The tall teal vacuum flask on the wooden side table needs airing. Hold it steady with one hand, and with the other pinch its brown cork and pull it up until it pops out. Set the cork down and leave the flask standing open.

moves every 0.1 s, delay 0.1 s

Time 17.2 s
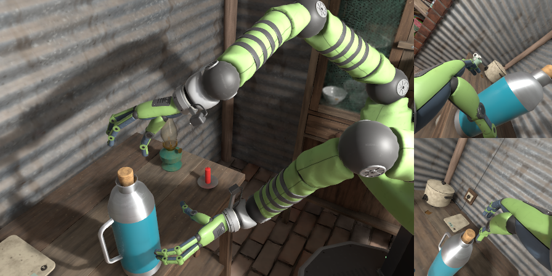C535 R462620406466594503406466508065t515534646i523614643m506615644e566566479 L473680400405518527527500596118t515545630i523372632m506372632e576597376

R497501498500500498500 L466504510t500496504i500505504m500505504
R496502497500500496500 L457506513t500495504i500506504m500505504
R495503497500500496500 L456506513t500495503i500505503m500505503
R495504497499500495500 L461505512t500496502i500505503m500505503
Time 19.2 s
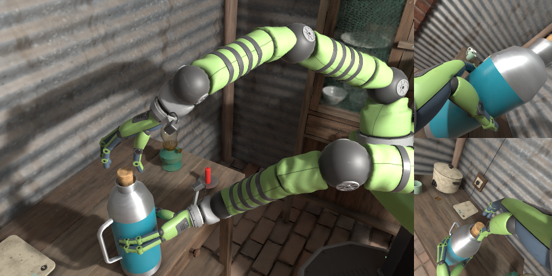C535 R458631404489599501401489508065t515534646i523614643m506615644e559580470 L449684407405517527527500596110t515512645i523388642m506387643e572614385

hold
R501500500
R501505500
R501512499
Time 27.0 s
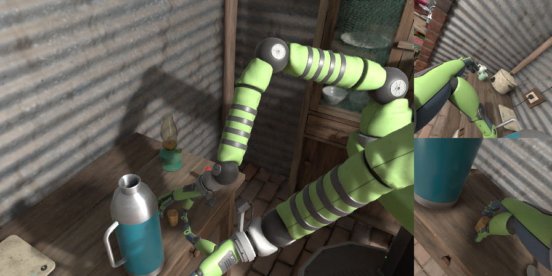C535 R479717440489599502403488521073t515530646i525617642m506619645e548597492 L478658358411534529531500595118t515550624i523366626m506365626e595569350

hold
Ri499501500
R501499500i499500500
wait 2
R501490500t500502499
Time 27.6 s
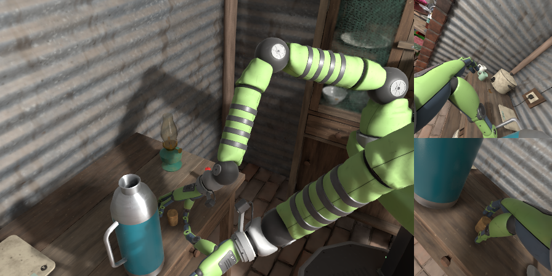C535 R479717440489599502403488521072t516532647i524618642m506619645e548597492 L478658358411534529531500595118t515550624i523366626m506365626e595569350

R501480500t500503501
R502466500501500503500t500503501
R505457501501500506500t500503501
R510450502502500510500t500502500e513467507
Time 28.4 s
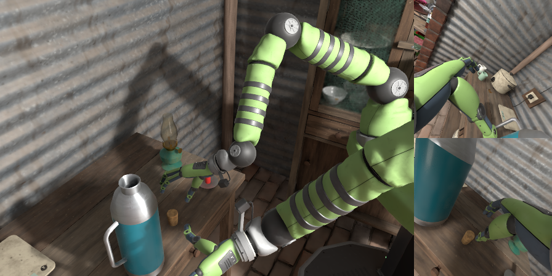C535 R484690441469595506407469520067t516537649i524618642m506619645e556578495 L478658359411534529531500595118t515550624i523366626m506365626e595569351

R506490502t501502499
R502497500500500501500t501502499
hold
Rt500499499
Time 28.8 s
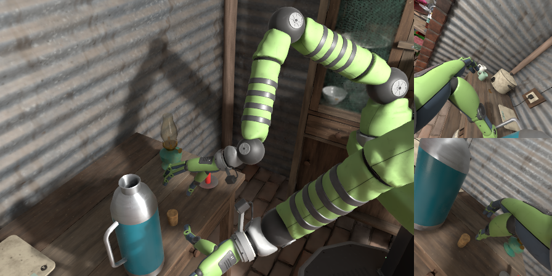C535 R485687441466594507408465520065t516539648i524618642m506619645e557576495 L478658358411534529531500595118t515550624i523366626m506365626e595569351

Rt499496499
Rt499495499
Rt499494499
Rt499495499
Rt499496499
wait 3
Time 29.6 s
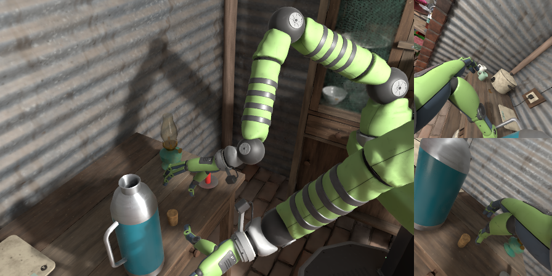C535 R485687441466594507408466520071t515532650i524618642m506619645e557576495 L478658358411534529531500595118t515550624i523366626m506365626e595569351

Rt501502499
Rt501503501
Rt501503501
Rt500503501
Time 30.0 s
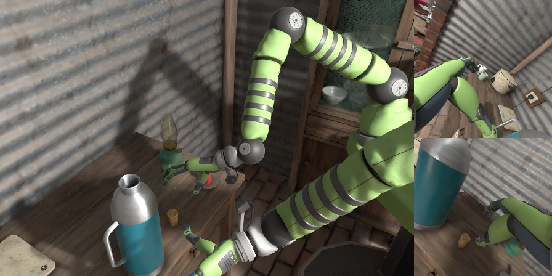C535 R485687441466594507408466520070t516534649i524618642m506619645e557576495 L478658358411534529531500595118t515550624i523366626m506365626e595569351

Rt500502500
Rt500502501
Rt500502500
Rt500502500
hold
Rt501502499
Rt501502499
hold
Rt500499499
Rt499497499
Rt499495499
Rt499494499
hold
Rt500496499
Rt500498499
hold
hold
hold
Rt500502499
Rt500503501
Rt500503501
Rt500503501
Rt500502501
Rt500502501
hold
Rt501502500
Rt501502500
hold
Rt500502500
Rt500502500
Rt500502499
Rt500502499
hold
Rt500497499
hold
Rt499495499
Rt499493499
Rt499493499
hold
hold
hold
hold
Rt500503499
Rt500503501
Rt500503501
Rt501502501
Rt501502500
Rt500502500
hold
Rt500502500
Rt501502500
hold
Rt500502500
Rt500502499
Rt500502499
Rt500502500
Rt500502500
hold
Rt501502500
Rt501502499
Rt500502499
Rt500502500
Rt500502500
hold
Rt500502500
hold
Rt500498500
Rt500496500
Rt499495500
Rt499494500
Rt499493500
Rt499494500
Rt499494499
Rt499494499
hold
Rt500497499
hold
hold
hold
Rt500503499
Rt500503501
Rt500503501
Rt500503501
Rt500502501
Rt501502501
Rt501502500
Rt501502500
Rt500502500
hold
Rt500502499
Rt500502500
Rt500502499
Rt500502499
Rt500502500
Rt500502500
hold
Rt501502500
Rt501502500
Rt501502499
Rt500502499
Rt500498500
Rt499493500
hold
hold
Rt499495499
Rt499494499
Rt499494499
Rt499496499
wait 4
Rt501502499
Rt500503501
Rt500503501
Rt500503501
Rt501502500
Rt501502501
Rt501502500
Rt500502500
Rt500502499
Rt500502499
Rt500502500
Rt500502500
Rt500502500
Rt500502500
Rt500502500
Rt501502499
Rt501502499
Rt501502500
Rt500502500
hold
Rt500502500
hold
Rt500499500
Rt500498500
Rt500497500
Rt499497500
done
